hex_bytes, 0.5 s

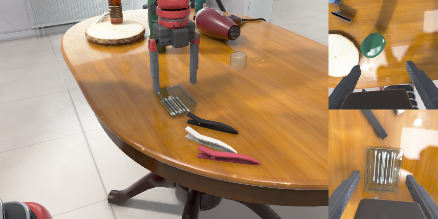R 14 353 686, 0 100 0, -93 0 -38, 80. L -57 125 1023, 0 100 0, 38 0 -92, 80. Camera 422, -2 53 85, 100 3 0

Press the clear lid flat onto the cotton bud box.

7DE7F96187FA7F77E80007FE7F97FE8008007FF000
